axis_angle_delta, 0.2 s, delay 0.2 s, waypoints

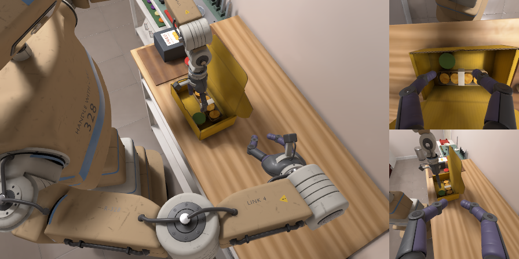R 526 -169 343, -1 82 -57, 100 0 -2, 25, tips 0 -21 146, 0 21 147. L 413 108 113, 4 -8 -100, -33 94 -9, 73, tips 0 45 146, 0 -44 147. Base. Camera 274 -405 936, 12 43 -90, 99 -15 6

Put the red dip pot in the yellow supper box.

right position: 0.0 0.2 0.0; rotation: -0.91 -0.29 -0.30 0.3; gripper: 2.5; thumb: 0.0 0.0 -0.1; index: 0.0 0.0 0.0
left position: -2.5 10.4 0.8; rotation: 0.03 0.03 -1.00 9.8; gripper: 7.3; thumb: 0.0 0.0 0.0; index: 0.0 0.0 0.0
base: 0.0 0.0 0.0
